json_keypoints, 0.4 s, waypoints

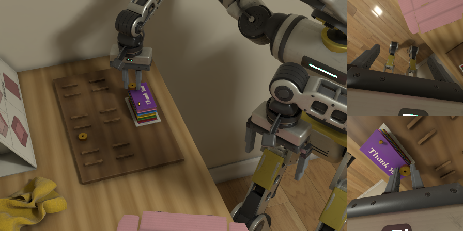R 253 -495 85, 0 0 -100, 53 -85 0, 24. L 401 49 268, 0 0 -100, 0 -100 0, 110. Base. Camera 1176 400 1159, -57 -46 -68, -63 77 1
{"right": {"points": [252.7, -494.9, 205.3, 241.4, -476.1, 85.3, 264.5, -513.4, 85.3]}, "left": {"points": [400.5, 49.4, 388.3, 400.7, -15.7, 268.3, 400.5, 114.3, 268.3]}, "base": [0.0, 0.0, 0.000]}

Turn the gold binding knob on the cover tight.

{"right": {"points": [252.6, -494.7, 204.3, 260.2, -477.6, 84.3, 245.6, -511.8, 84.3]}, "left": {"points": [400.5, 49.3, 388.3, 400.7, -15.7, 268.3, 400.5, 114.3, 268.2]}, "base": [-0.1, 0.0, 0.000]}
